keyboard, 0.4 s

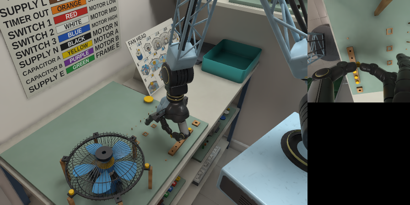R 82 681 654, 0 100 -1, -66 1 75, 6, tips 0 -17 158, 30 110 168, 0 12 160, -30 110 168. Base. Camera 763, 1 63 78, 100 -2 0

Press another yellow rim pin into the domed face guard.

> a57 r36 s12 k1 e22 l1 x6 thumb 0 2 -2 index 0 -3 2 middle 0 -3 -2 ring 0 -3 2
